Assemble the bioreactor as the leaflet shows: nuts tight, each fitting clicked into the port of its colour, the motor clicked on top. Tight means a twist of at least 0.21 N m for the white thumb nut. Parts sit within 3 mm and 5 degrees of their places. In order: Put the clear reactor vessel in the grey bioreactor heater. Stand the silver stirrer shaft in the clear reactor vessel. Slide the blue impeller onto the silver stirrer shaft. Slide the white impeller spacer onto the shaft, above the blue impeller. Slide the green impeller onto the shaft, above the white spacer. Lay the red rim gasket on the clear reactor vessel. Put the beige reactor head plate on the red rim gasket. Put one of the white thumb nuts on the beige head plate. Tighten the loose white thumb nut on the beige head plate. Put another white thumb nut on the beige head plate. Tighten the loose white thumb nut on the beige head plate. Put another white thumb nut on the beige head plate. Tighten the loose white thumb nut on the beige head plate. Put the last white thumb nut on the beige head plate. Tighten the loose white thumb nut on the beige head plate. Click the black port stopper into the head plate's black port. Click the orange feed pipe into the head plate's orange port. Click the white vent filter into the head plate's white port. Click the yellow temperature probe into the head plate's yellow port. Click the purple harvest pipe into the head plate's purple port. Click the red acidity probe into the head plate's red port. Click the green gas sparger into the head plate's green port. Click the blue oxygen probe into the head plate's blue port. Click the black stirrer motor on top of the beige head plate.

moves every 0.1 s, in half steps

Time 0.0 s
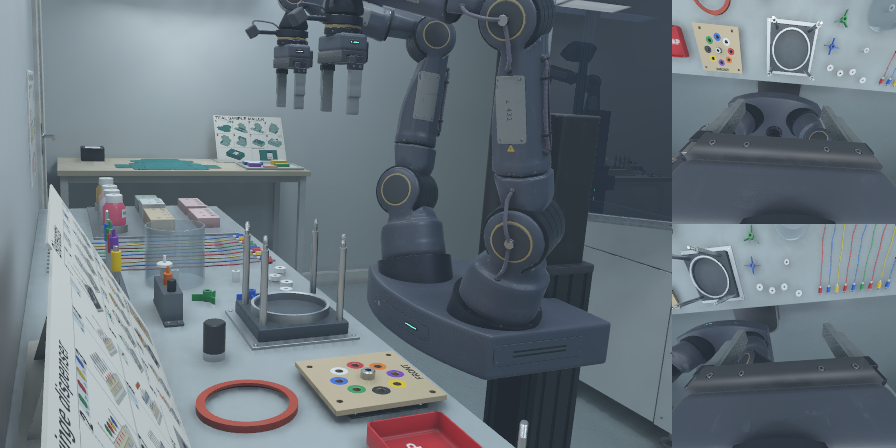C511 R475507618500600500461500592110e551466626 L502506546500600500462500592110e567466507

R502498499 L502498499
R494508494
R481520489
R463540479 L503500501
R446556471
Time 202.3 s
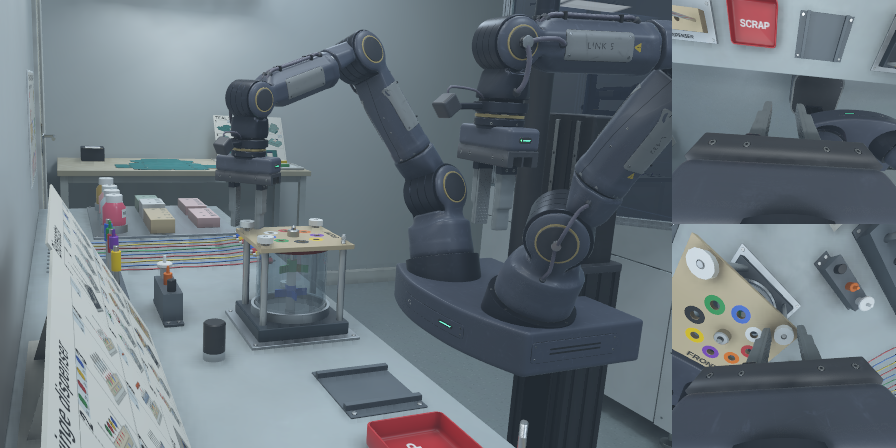C511 R462561552500600500402500520037e511479609 L554538466500600500461500592033e628477490

R501498502500390500500
R501498502500390500500
R501498502500388500500
R501500502500388500500
R503500501500392500500
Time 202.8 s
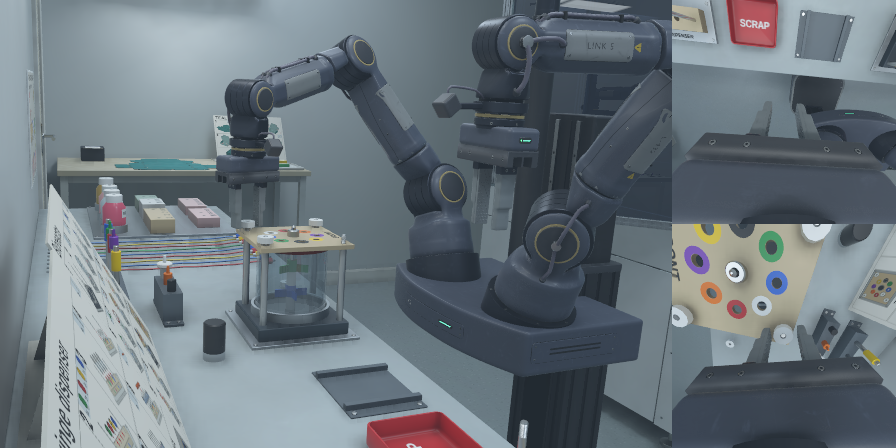C511 R462561552500600500433500426037e507481613 L554538466500600500461500592033e628477490

R503500501498392501500
R501498502498390501500
R501498502500392500500
R501498502500414500500
R501500502500438500500
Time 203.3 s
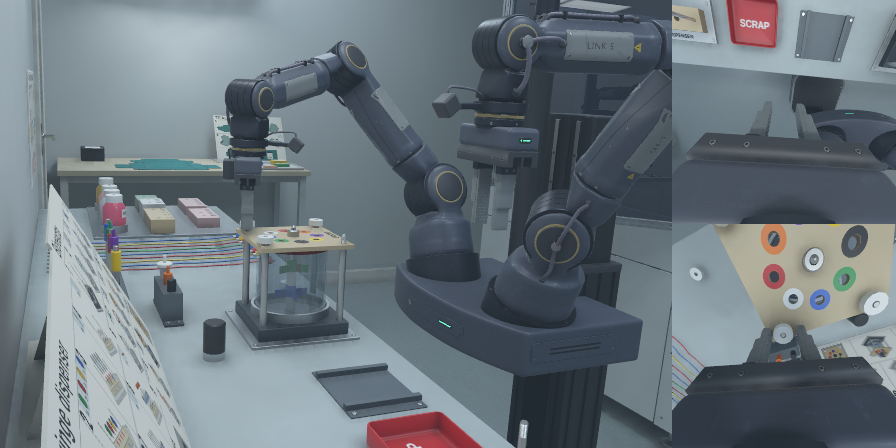C511 R462561552500600500518500402037e503484616 L554538466500600500461500592033e628477490

R502500503500466500500
hold
R503498501
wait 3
R501498502500500500463
hold
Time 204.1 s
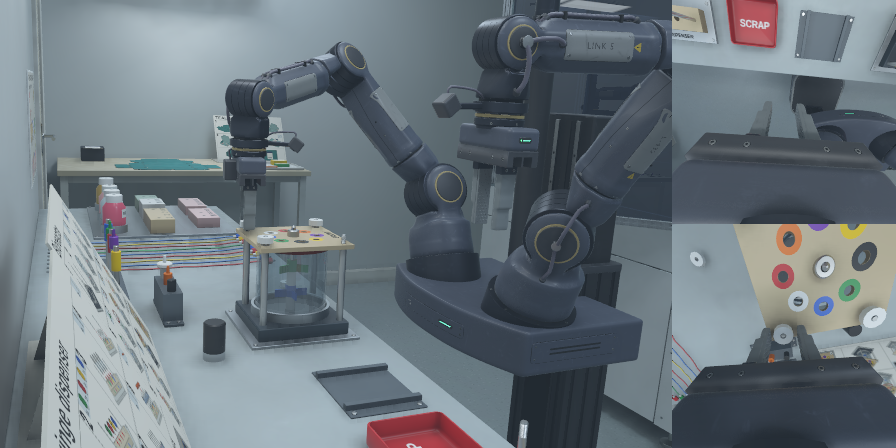C511 R462561552500600500527500404037e502485617 L554538466500600500461500592033e628477490

hold
hold
hold
hold
R503500501498514501500
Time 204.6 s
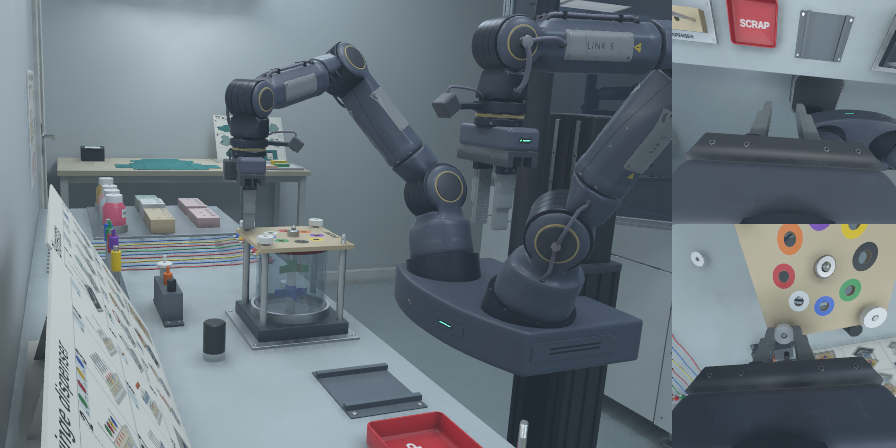C511 R462561552500600500527500404026e502485617 L554538466500600500461500592033e628477490

R503500501498540501500
R503500501500568500500
R503500501500594500500
R503500501500606500500
R502500499500610500500
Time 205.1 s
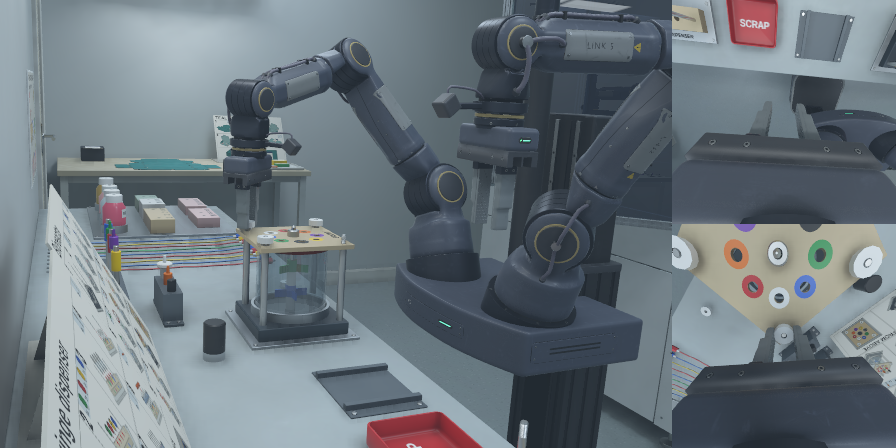C511 R462561552500600500461500408026e505482614 L554538466500600500461500592033e628477490

R502500499498610501500
R502500499498612501500
R502500499500612500500
R502500499500612500500
R502500499498610501500
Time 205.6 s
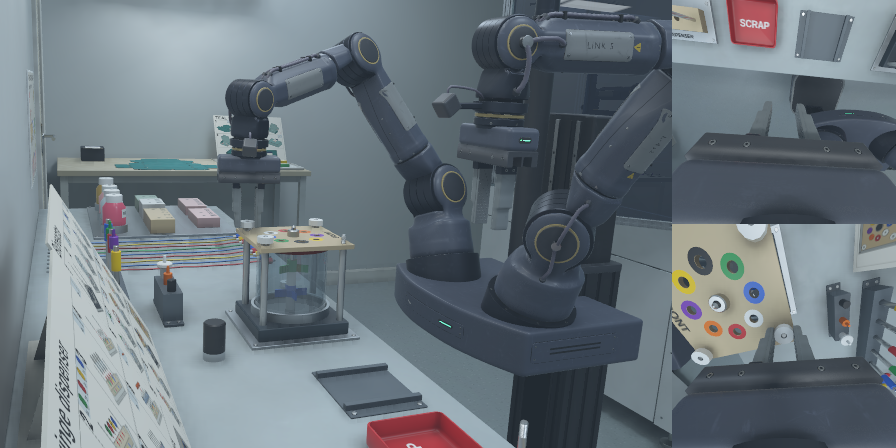C511 R462561552500600501401500487026e509480610 L554538466500600500461500592033e628477490

R502500499498610501500
R500500500498612501500
R500500500500608500500
R501500502500612500500
R501500502500612500500
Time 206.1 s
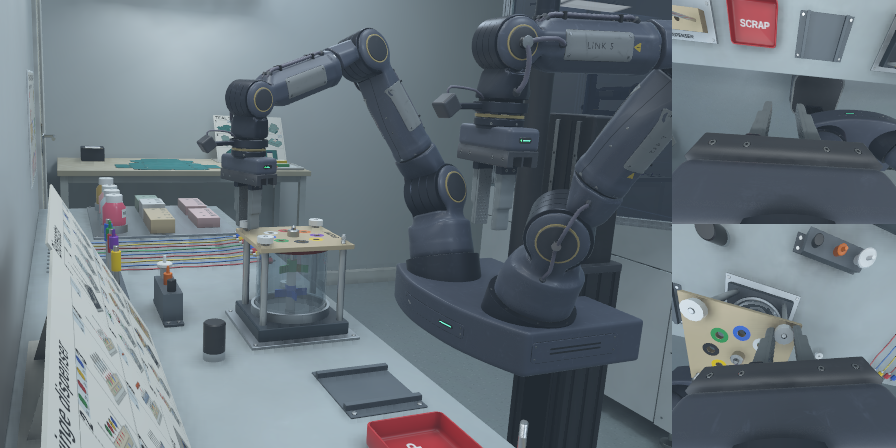C511 R462561552500600500438500578025e513477606 L554538466500600500461500592033e628477490

R500500500500610500500
R502500499498610501500
R502500499501610502500
R502500499500608500500
R502500499498610501500
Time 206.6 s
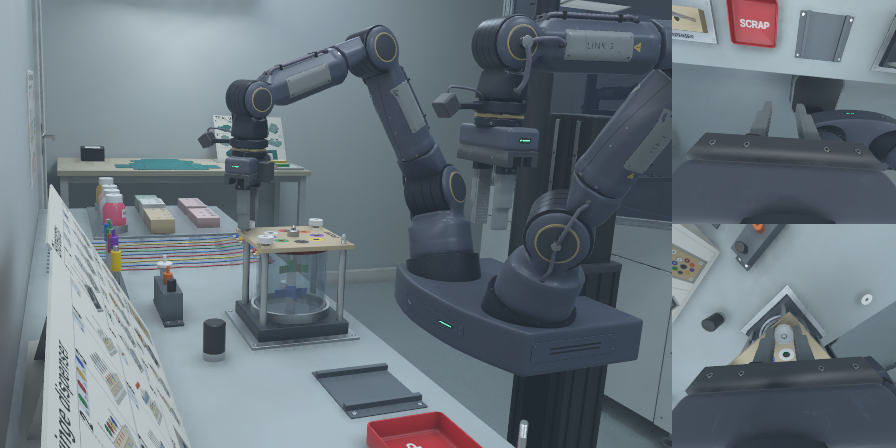C511 R462561552500600500525500597025e518476600 L554538466500600500461500592033e628477490

R502500499498612501500
R502500499498608501500
R502500499500610500500
R502500499500612500500
R500500500500608500500
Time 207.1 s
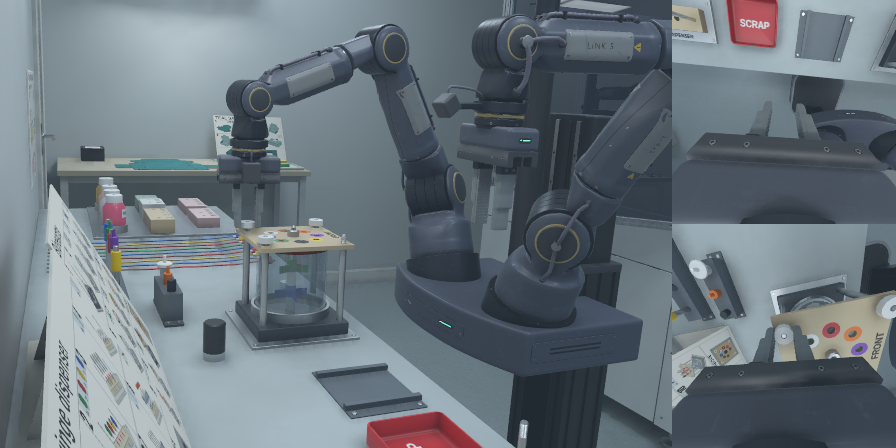C511 R462561552500600500596500527025e522475594 L554538466500600500461500592033e628477490

R500500500500598500500
R500500500501576502500
R500500500501548502500
R500500500498522501500
hold
